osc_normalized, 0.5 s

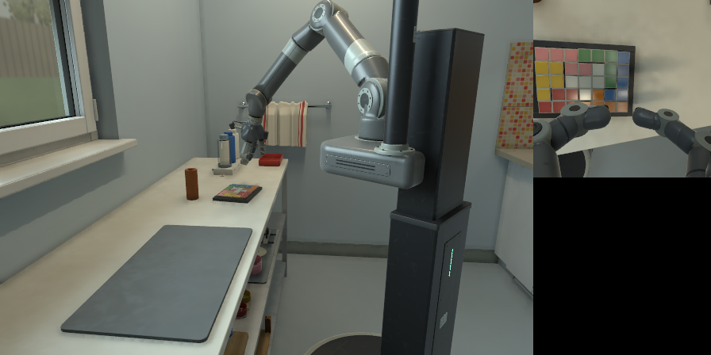R 708 -62 133, 27 1 -96, 47 -87 13, 23, tips 0 -25 158, 30 118 162, 0 22 160, -30 116 163. Camera -468 965 479, 69 -67 -26, -70 -72 -1

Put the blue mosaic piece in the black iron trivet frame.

[-0.167, 0.015, 0.235, -0.058, -0.143, 0.001, 0.70, 0.000, 0.000, 0.000, 0.000, 0.007, -0.007, 0.000, 0.000, 0.000, 0.000, 0.015, -0.009]
